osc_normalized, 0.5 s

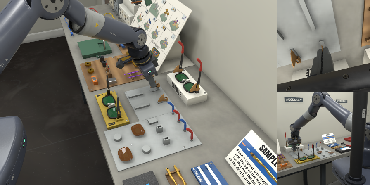R 606 351 38, 30 7 -95, -24 97 0, 1. Base. Camera 482 -470 657, 6 78 -62, 99 -11 -3

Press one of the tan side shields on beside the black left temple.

[-0.397, -0.037, 0.364, 0.000, 0.000, 0.000, 1.00, 0.000, 0.000, 0.000]
